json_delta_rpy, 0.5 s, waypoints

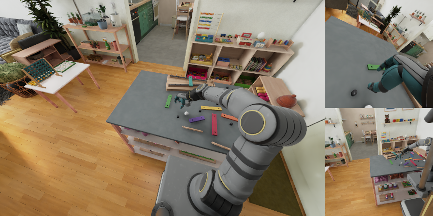R 482 196 110, -10 13 -99, 64 77 3, 26, tips 13 12 105, 12 66 106, 6 37 62. Base. Head 15 52. Camera 12 178 660, 59 16 -79, 26 -97 0

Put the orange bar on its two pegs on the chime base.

{"arm": {"position": {"x": 31.2, "y": -216.2, "z": -22.8}, "rotation": {"roll": 10.8, "pitch": 14.3, "yaw": -30.5}, "thumb": {"thumb_x": -0.7, "thumb_y": 0.1, "thumb_z": 0.0}, "index": {"index_x": 0.0, "index_y": -0.4, "index_z": 0.0}, "middle": {"middle_x": -0.1, "middle_y": 0.6, "middle_z": -0.4}}, "base": {"forward": -0.2, "left": 0.0, "turn_left": 0.0}, "head": {"pan": -0.1, "tilt": 0.0}}
